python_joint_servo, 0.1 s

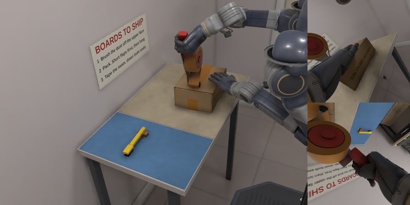R joints 12 85 -70 110 37 -88 -61, 515 32 329, 99 -12 -12, 0 71 -71, 0, tips 45 65 105, 20 37 112, 6 29 80, -16 16 72, -22 24 82. L joints 23 -30 -54 122 4 -44 -31, 331 -80 68, 33 -30 -89, -65 62 -45, 29, tips 55 -104 74, 27 -144 97, 4 -154 102, -18 -144 97, -40 -123 85. Torso joints 555. Base. Camera 14 971 788, 46 -69 -57, -86 -50 -9
right.servo_j([0.206, 1.488, -1.222, 1.912, 0.644, -1.539, -1.059])
right.gripper.move(0.000)
right.move_thumb(0.045, 0.065, 0.105)
right.move_index(0.020, 0.037, 0.112)
right.move_middle(0.006, 0.029, 0.080)
right.move_ring(-0.016, 0.016, 0.072)
right.move_little(-0.022, 0.024, 0.082)
left.servo_j([0.393, -0.517, -0.943, 2.137, 0.063, -0.772, -0.540])
left.gripper.move(0.029)
left.move_thumb(0.055, -0.104, 0.074)
left.move_index(0.027, -0.144, 0.097)
left.move_middle(0.004, -0.154, 0.102)
left.move_ring(-0.018, -0.144, 0.097)
left.move_little(-0.040, -0.123, 0.085)
torso.move(0.555)
base.move(0.000, 0.000, 0.000)

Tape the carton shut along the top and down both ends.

right.servo_j([0.174, 1.502, -1.230, 1.886, 0.639, -1.534, -1.036])
right.move_thumb(0.043, 0.074, 0.099)
right.move_index(0.020, 0.034, 0.111)
right.move_middle(0.006, 0.029, 0.079)
right.move_ring(-0.018, 0.014, 0.067)
right.move_little(-0.015, 0.026, 0.082)
left.servo_j([0.398, -0.515, -0.951, 2.143, 0.058, -0.781, -0.535])
left.move_little(-0.040, -0.123, 0.084)
torso.move(0.553)
